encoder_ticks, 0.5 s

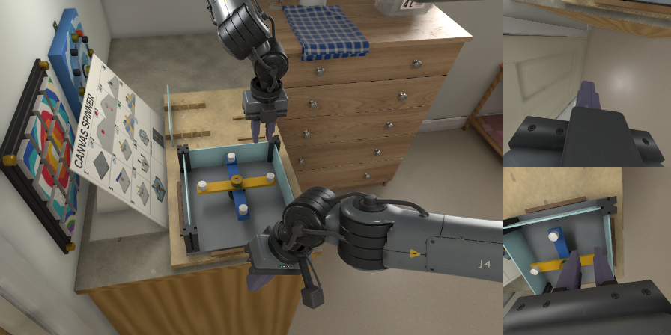R joints 61 23 -121 115 -61 -42 89, 203 -104 988, 0 0 -100, -100 0 0, 24. L joints -26 40 -26 115 -7 -56 -37, 294 250 966, 37 -1 -93, -93 0 -37, 0. Torso joints 785. Base. Camera 373 506 1572, -16 -65 -74, -98 19 4
2745,2310,675,3358,1353,1576,3059,24,1754,2506,1749,3362,1970,1411,1623,0,785,0,0,2048

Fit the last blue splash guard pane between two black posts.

2833,2496,641,3324,1482,1687,2802,32,1755,2505,1747,3359,1973,1412,1621,0,787,0,0,2048
